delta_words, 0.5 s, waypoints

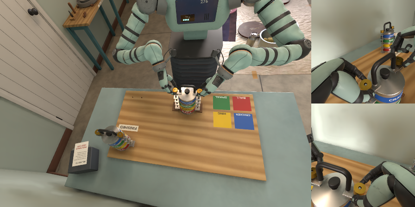R -23 594 396, 53 83 -15, -29 1 -96, 12, tips 11 23 104, 13 58 105, 5 37 57. L 90 593 376, -51 83 24, 42 -1 91, 11, tips 14 -24 104, 14 -59 105, 5 -36 60. Base. Camera 775, -17 86 48, 98 19 0

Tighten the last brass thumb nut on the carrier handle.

R left 3 up 3 near 4 ccw 50 tipright 1 open 5t501496500i500502500m500500503 L left 2 up 1 near 1 tipnear 1 ccw 50 tipleft 1 open 1t500501500i500500500m500500500 B500500500
